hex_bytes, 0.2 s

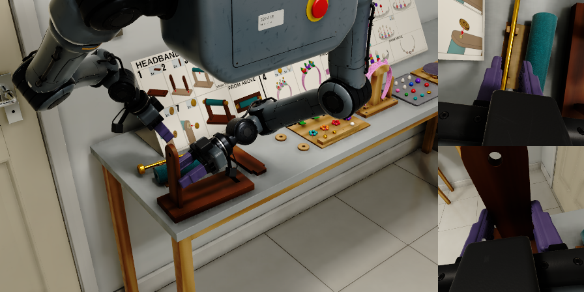R -131 807 1104, -80 31 -51, -54 0 84, 51. L -178 792 1289, 44 86 24, 47 0 -88, 26. Base. Camera 909, -2 55 84, 100 3 0

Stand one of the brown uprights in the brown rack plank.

8028008047FD8067FA465800800800800800800BA0800800800
